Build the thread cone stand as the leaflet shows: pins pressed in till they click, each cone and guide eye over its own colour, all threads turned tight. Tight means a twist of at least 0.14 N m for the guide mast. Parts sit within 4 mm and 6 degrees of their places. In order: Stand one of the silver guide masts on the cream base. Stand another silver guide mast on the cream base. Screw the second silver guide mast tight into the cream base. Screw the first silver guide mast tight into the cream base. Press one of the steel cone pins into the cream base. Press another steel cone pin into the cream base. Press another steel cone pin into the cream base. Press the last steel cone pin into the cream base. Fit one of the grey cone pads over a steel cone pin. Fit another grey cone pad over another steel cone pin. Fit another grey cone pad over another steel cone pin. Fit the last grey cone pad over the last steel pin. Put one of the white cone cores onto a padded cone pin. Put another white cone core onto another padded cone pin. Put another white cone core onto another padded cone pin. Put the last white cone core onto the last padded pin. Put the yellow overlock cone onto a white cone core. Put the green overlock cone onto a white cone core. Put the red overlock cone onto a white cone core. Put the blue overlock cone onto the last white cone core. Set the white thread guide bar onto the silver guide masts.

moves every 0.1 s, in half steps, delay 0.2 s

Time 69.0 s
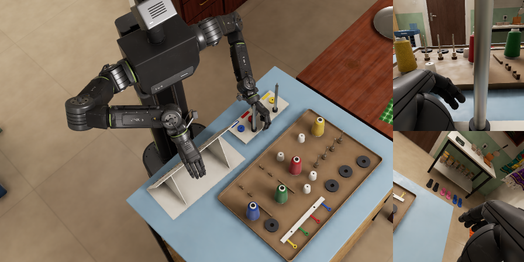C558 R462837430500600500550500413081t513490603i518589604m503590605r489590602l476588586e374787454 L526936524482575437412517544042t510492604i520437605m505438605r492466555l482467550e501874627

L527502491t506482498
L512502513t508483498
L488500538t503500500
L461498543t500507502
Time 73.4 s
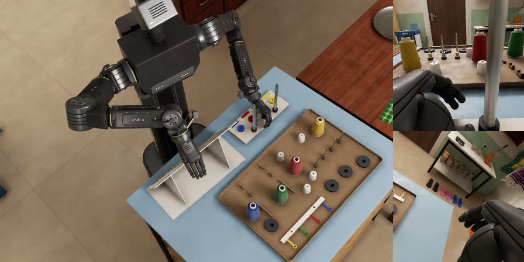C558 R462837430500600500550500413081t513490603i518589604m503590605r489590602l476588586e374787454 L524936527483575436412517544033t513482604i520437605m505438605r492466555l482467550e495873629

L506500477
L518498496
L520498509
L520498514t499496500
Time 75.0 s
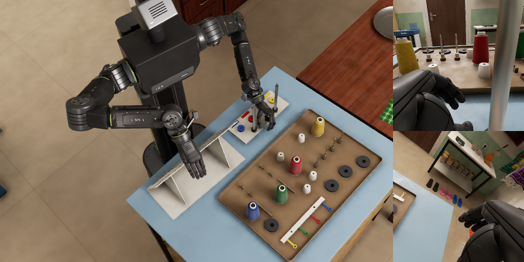C558 R463838429500600500550501413081t513490603i518589604m503590605r489590602l476588586e374787454 L529936525482575437412517545022t514472602i520437605m505438605r492466555l482467550e499873628

hold
hold
hold
hold
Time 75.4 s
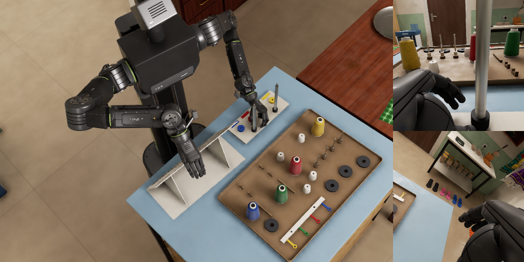C558 R462837430500600500550500413081t513490603i518589604m503590605r489590602l476588586e374787454 L522936528483575436412517544033t513483604i520437605m505438605r492466555l482467550e493873630

L494498493510492502500e536492494
L489498490520482503500e559492485
L487498484528476504500
L487500484532474505500
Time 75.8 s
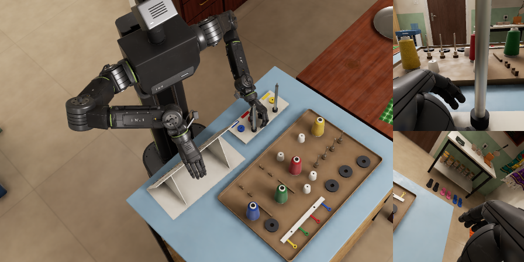C558 R462837430500600500550500413081t513490603i518589604m503590605r489590602l476588586e374787454 L522936527484577438411516542034t513484604i520437605m505438605r492466555l482467550e497873629

L486500486534474506500
L485500488534474506500
L485500488530478507500
L487498489524484504500e506534462
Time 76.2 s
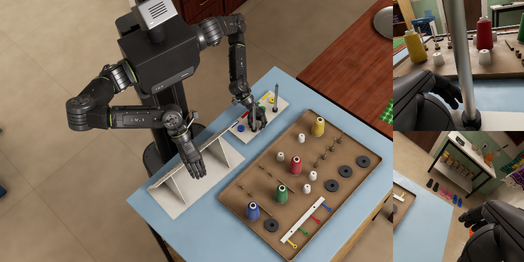C558 R462838430500600500550500413081t513490603i518589604m503590605r489590602l476588586e374787454 L520937524490587451405506529034t513484604i520437605m505438605r492466555l482467550e503876623

L490498492516490504500
hold
hold
hold
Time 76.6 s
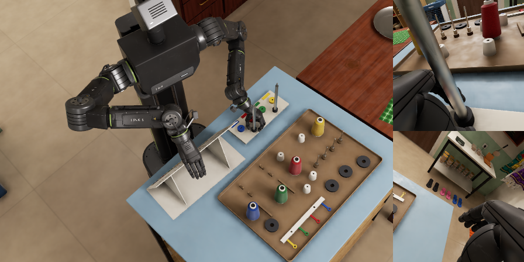C558 R462838430500600500550500413081t513490603i518589604m503590605r489590602l476588586e374787454 L518937523492592462402500520034t513484604i520437605m505438605r492466555l482467550e504881618

hold
Lt500495500i500504500m500505500
hold
Lt500495500i500504500m500506499
Lt500496500i500504500m500506499
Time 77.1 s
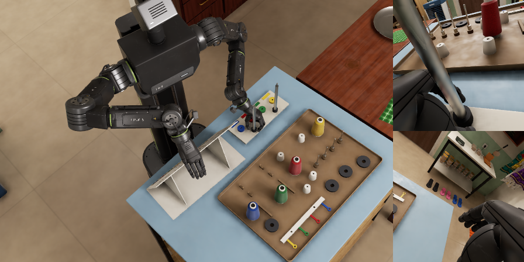C558 R462838430500600500550500413081t513490603i518589604m503590605r489590602l476588586e374787454 L518937523492593463402499520030t513482604i520439605m505440606r492466555l482467550e504881618

Lt500496500i500504500m500505500
Li500504500m501500500
Lt500501500i500504500
Li500504500
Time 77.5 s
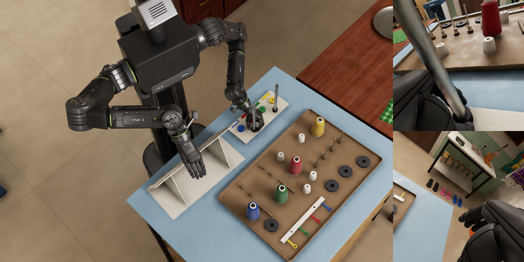C558 R462838430500600500550500413081t513490603i518589604m503590605r489590602l476588586e374787454 L518937523492593463402500520021t513478604i520443605m505444605r492466555l482467550e504881618

Lt500499500i500499500m500501500
Lt500489497i499504498m499506498r500500499l500500499
Lt501484496i499506498m499508498r500500497l501500498
Lt501486496
L499498502500504500500t501485495i499507498m500508497l501500498
L501500503500512500500t501483494i499508497m500509496r500500498l500500498
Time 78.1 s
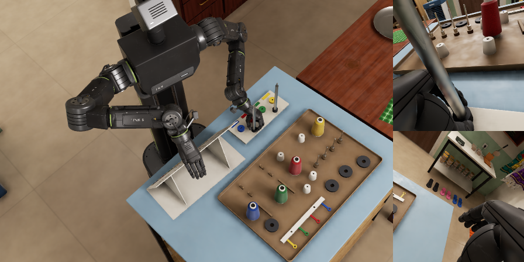C558 R462838430500600500550500413081t513490603i518589604m503590605r489590602l476588586e374787454 L518937523492593463402500520017t513475604i520446605m505445605r492466553l483467548e504881618

L502500501500522500500r500500498
L502498501500532500500t500482494i499509498m500510497r500500498l500500498
L502498501500538500500t500480493i499509498m500510497r500500498
L502498501500542500500t499477491i498510497m500511496r500500498l500499498
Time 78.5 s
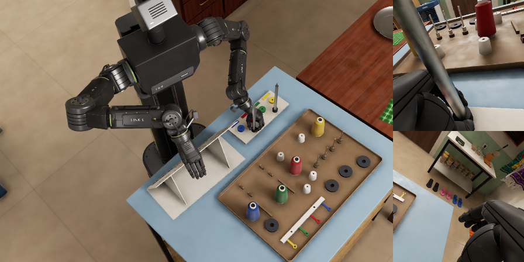C558 R462838430500600500550500413081t513490603i518589604m503590605r489590602l476588586e374787454 L519937523488593464405500531017t515476604i520447604m505446605r492466551l482467546e508877619

L502498501500538500500t499474490i498511496m500511495r500499498
L499498502500530500500t498474489l500499498
L499498502500522500500t497474489
L499498502500516500500t496474489r499499499l500499499
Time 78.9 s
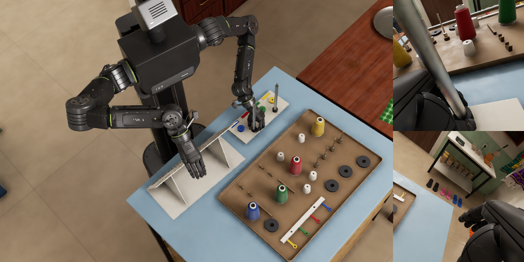C558 R462838430500600500550500413081t513490603i518589604m503590605r489590602l476588586e374787454 L519937523481593468414500551016t517476604i519447605m505447605r492466548l482466544e517870620

L499498502500516500500e528478493
L499498502500516500500t494475489
L499498502499516502500
L499498502499514502500
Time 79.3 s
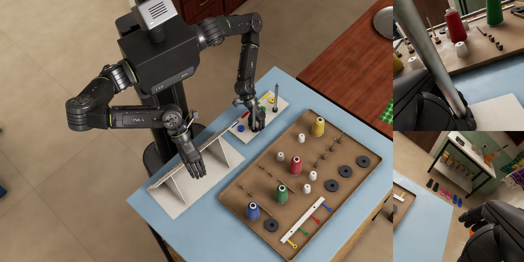C558 R462838430500600500550500413081t513490603i518589604m503590605r489590602l476588586e374787454 L519937523478593470419500559016t517475604i519447605m505446604r491465548l482465543e521867619

L499498502500496500500
Lt493475489r500499499
hold
hold
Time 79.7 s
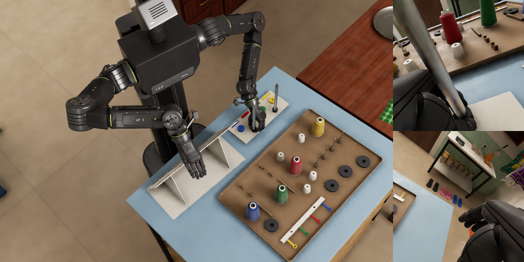C558 R462838430500600500550500413081t513490603i518589604m503590605r489590602l476588586e374787454 L519937523478593470420500560016t517476604i519447605m505446604r491465547l482465543e521867619

Lt492475489
Lt495487496i500505498m500505498
L499498502t501500500i500500501m500500501
Lt500501500i500499500m500499500
Lt500501500i500498500m500498500
Lt499501500m500497500
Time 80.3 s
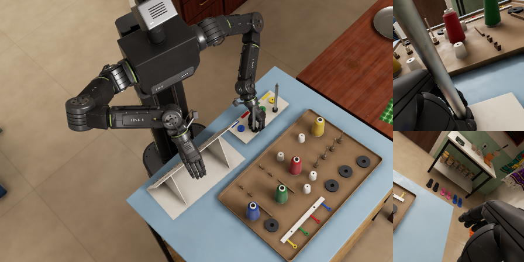C558 R462838430500600500550500413081t513490603i518589604m503590605r489590602l476588586e374787454 L519937523478593470419500559019t518477605i520446605m505446605r491464547l482465543e521867619

Lt499502500i500497500m500497500
Lt497506499i500494500m500494500r500501503l500500501
Lt496506499i500495500l500502505
Lt497504500r500502506l500501504
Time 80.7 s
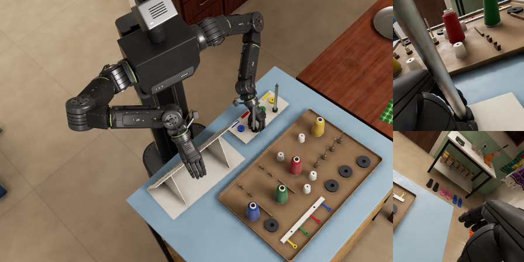C558 R462838430500600500550500413081t513490603i518589604m503590605r489590602l476588586e374787454 L519937523478593470419500559025t517480605i520442605m505442605r491464547l482465543e521867619

Lt498501500l500501502
Li500499500r500500503l501501502
Lt499499500r500500502l501501502
Lr500500502
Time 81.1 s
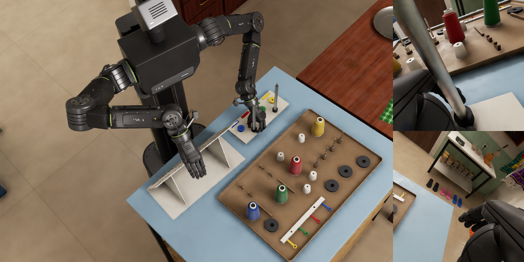C558 R462838430500600500550500413081t513490603i518589604m503590605r489590602l476588586e374787454 L519937523478593470419500559033t513484604i520439605m505438605r492466553l482467548e521867619

hold
Lr500500501l500500501
Lr500500501
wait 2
L508486514t500501500i500499500m500499500
L516474525
L516476525
hold
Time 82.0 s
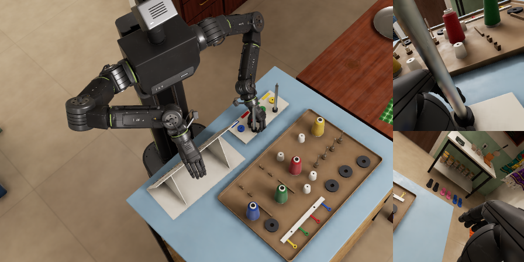C558 R462838430500600500550500413081t513490603i518589604m503590605r489590602l476588586e374787454 L520936524478593470419500559033t513483604i520438605m505438605r492466556l482468550e523863620

hold
hold
hold
L497498501
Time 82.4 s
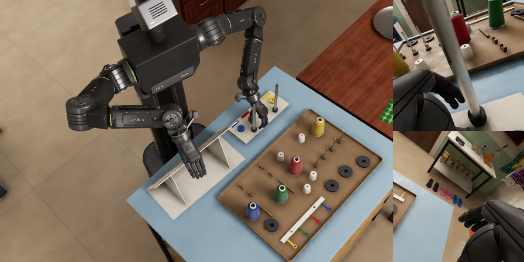C558 R462838430500600500550500413081t513490603i518589604m503590605r489590602l476588586e374787454 L521933526478593470419500559034t513484604i520437605m505437605r492466556l482468550e524861621

L496496499e485512505
L496494494e461532513
L496492492499498502500e428552523
L497488497e399564527
L502484505497498501500e373568528
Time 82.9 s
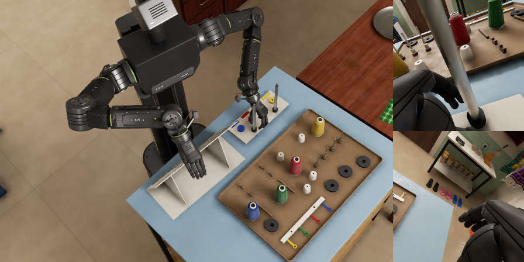C558 R462838430500600500550500413081t513490603i518589604m503590605r489590602l476588586e374787454 L521933525477593470419499559034t513484604i520437605m505437605r492466556l482468550e518865623

L508484520e358564523
L512486530496500499500e356554516
L512488536e369540508
L509492533497500497500e397526501
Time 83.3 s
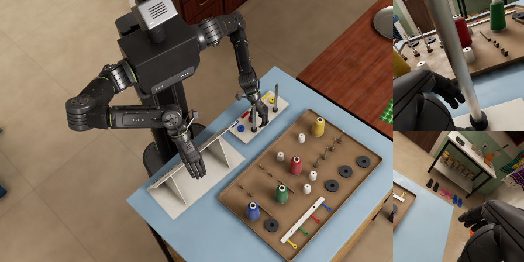C558 R462838430500600500550500413081t513490603i518589604m503590605r489590602l476588586e374787454 L522930528476592469419499559034t513484604i520437605m505437605r492466556l482468550e496875627

L506496525e434514499
L502498513e468506499
Le489504500
hold
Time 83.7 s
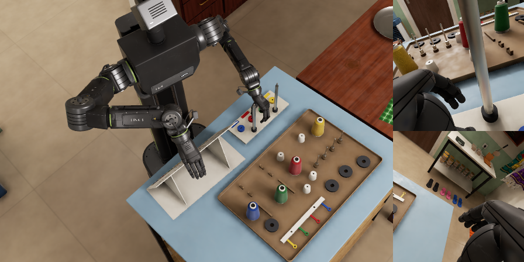C558 R462838430500600500550500413081t513490603i518589604m503590605r489590602l476588586e374787454 L524929532477592467419501559034t513484604i520437605m505437605r492466556l482468550e482879627

hold
hold
L498490523496498499500
L498482546492496499500
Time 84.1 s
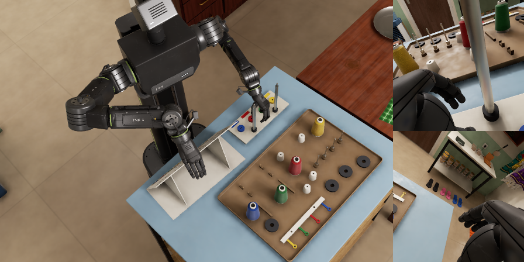C558 R462838430500600500550500413081t513490603i518589604m503590605r489590602l476588586e374787454 L524929532478592467419501558034t513484604i520437605m505437605r492466556l482468550e482879627

L491476578487496500500
L485476599484494503500
L486482608482494502500e428412552
L493486606482494502500e382458514
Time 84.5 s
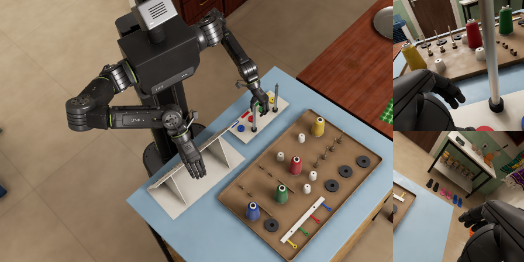C558 R462838430500600500550500413081t513490603i518589604m503590605r489590602l476588586e374787454 L523926543478590461418505556034t513484604i520437605m505437605r492466556l482468550e478867637

L519494588481492499500e393498491
L553506564479492499500e445530476
L588520534479492499500e497562463
L606532507478492501500e530586447
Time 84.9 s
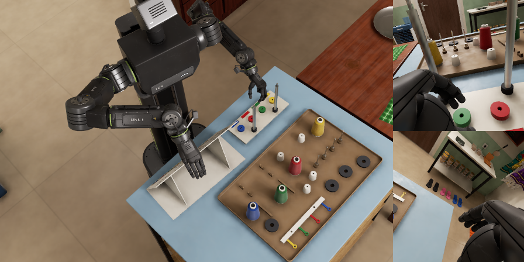C558 R462838430500600500550500413081t513490603i518589604m503590605r489590602l476588586e374788454 L525924558479585451415510552034t513484604i520437605m505437605r492466556l482468550e463863638

L607536486478492501500
L595540473483494500500
L572540467487494500500
L541538464
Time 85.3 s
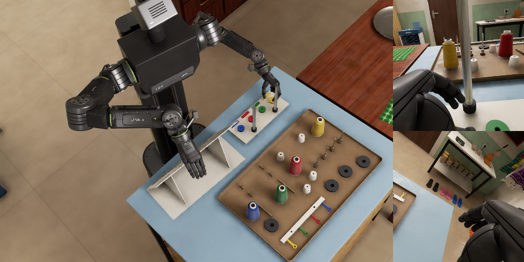C558 R462838430500600500550500413081t513490603i518589604m503590605r489590602l476588586e374787454 L543930557481577440413516547034t513484604i520437605m505437605r492466556l482468550e470877629

L517530472
L504516484
hold
L498500499500500500500
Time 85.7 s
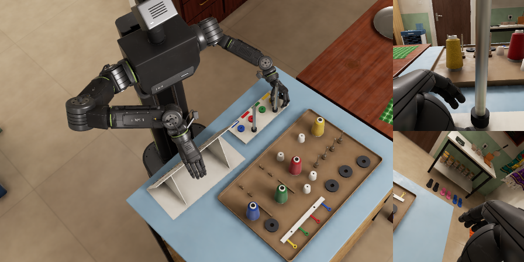C558 R462838430500600500550500413081t513490603i518589604m503590605r489590602l476588586e374787454 L549936552482576437413517545034t513484604i520437605m505437605r492466556l482468550e475883623

hold
hold
L483500481498500499500
L473500464
L483500464
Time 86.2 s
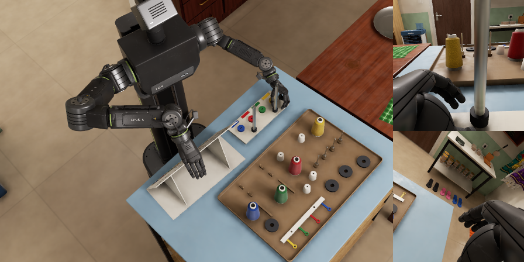C558 R462838430500600500550500413081t513490603i518589604m503590605r489590602l476588586e374787454 L549936552482576437413517545034t513484604i520437605m505437605r492466556l482468550e475883623

L504498478
L518498496
L521498508
L521498512t499496500
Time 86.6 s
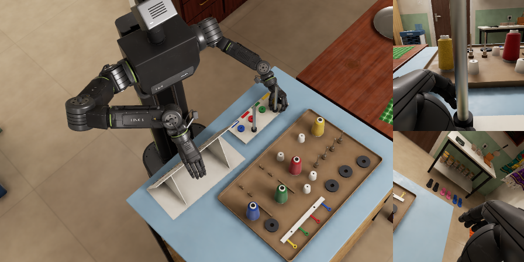C558 R462838430500600500550500413081t513490603i518589604m503590605r489590602l476588586e374787454 L547936546482575437413518545037t513486604i520437605m505437605r492466556l482468550e475884622

L524498511t498493500
L526498503t497490499
L525500494t497487499
L522500487t497484499
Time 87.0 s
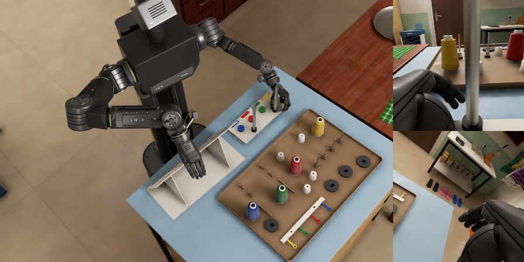C558 R462838430500600500550500413081t513490603i518589604m503590605r489590602l476588586e374787454 L550936548482575437413517545043t515493605i520437605m505437605r492466556l482468550e477885622

L518502481t500481499
L521500482t503481498
L528502489t505478498
L516504510t507475497
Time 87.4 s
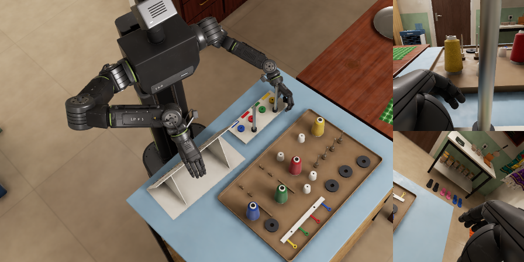C558 R462837430500600500550500413081t513490603i518589604m503590605r489590602l476588586e374787454 L553935547481575437413517546045t507495604i520437605m505437605r492466556l482468550e482885621

L492504533t506487498
L462500541t501505501
L443496528t500511502
L439496497t499510502
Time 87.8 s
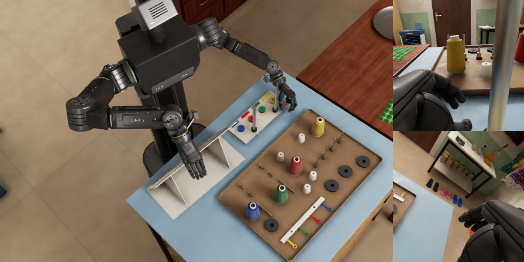C558 R463838429500600500550501413081t513490603i518589604m503590605r489590602l476588586e374787454 L555936549482575437413517545023t513473602i520437605m505437605r492466556l482468550e480885621

L451498471
L479500465
L506500477
L519500494
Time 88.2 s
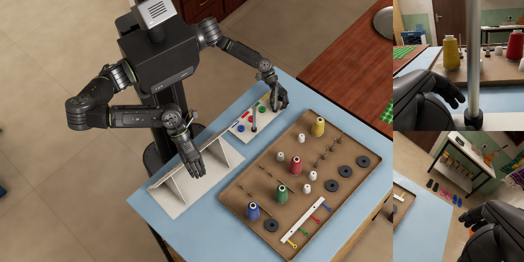C558 R462837430500600500550500413081t513490603i518589604m503590605r489590602l476588586e374787454 L546936548482575437413518545033t513483604i520437605m505437605r492466556l482468550e474884622

L520498509
L521498512
L526498511t497493499
L526498503t497491499
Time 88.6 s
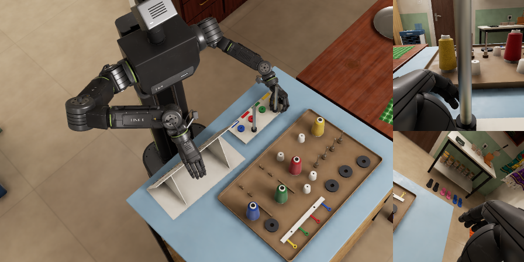C558 R462838430500600500550500413081t513490603i518589604m503590605r489590602l476588586e374787454 L548936547482575436413517545040t515490605i520437605m505437605r492466556l482468550e476885621

L527498495t497488499
L522500487t498485499
L520500480t500483498
L522500480t503481498
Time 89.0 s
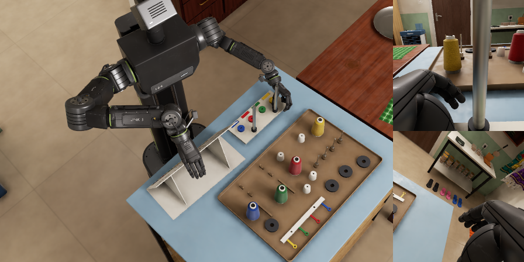C558 R462837430500600500550500413081t513490603i518589604m503590605r489590602l476588586e374787454 L552936548482575437413517545043t510493604i520437605m505437605r492466556l482468550e480885621

L528502489t505478498
L515504512t508475498
L493504531
L462500539t502503501
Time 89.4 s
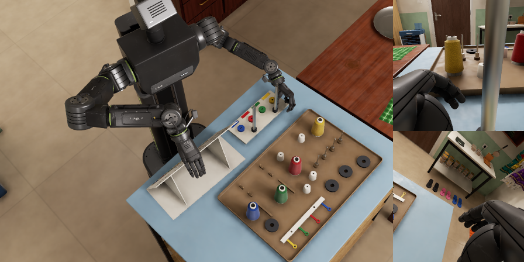C558 R462837430500600500550500413081t513490603i518589604m503590605r489590602l476588586e374787454 L556936546481575437413517546033t510482604i520437605m505437605r492466556l482468550e483886620

L444496526t499510502
L439496497t499511502
L450498473
L478500466e497500501
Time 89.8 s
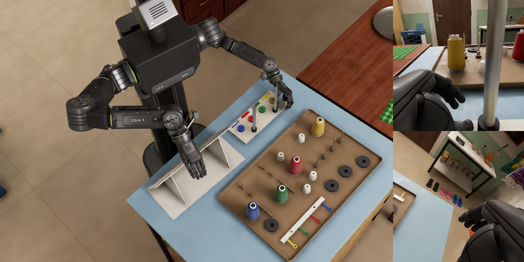C558 R462837430500600500550500413081t513490603i518589604m503590605r489590602l476588586e374787454 L550936551482575437413518545030t513480604i520437605m505437605r492466556l482468550e475884622

L506500477
L521500495
L522498510
L521498512
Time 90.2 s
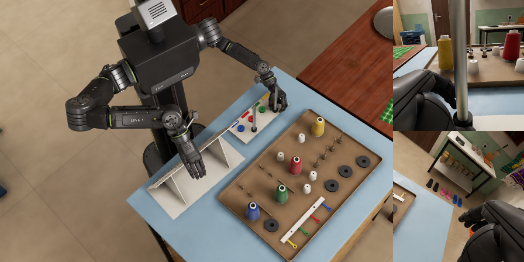C558 R462838429500600500550500413081t513490603i518589604m503590605r489590602l476588586e374787454 L547936546482575437413517545037t513486605i520437605m505437605r492466556l482468550e475885622

L524498509t497493499
L526498503t497490499
L525498494t496487499
L522500487t497484499
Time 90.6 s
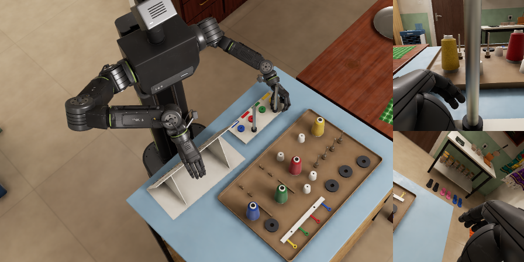C558 R462837430500600500550500413081t513490603i518589604m503590605r489590602l476588586e374787454 L550936548482575437413517545043t514493605i520437605m505437605r492466556l482468550e478885622

L518500479t500483499
L522502480t504482499
L526504488t506480498
L512502515t507489499
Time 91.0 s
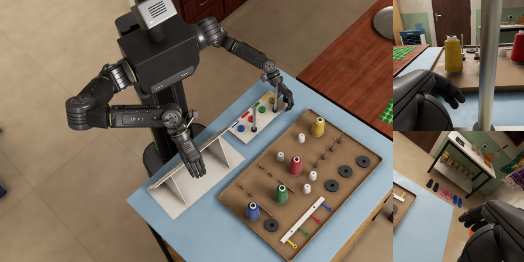C558 R462837430500600500550500413081t513490603i518589604m503590605r489590602l476588586e374787454 L554935547482575437413517546040t505490604i520437605m505437605r492466556l482468550e482885621

L487498540t502504500
L461498543t501509501
L445498527
L443498494t500505501
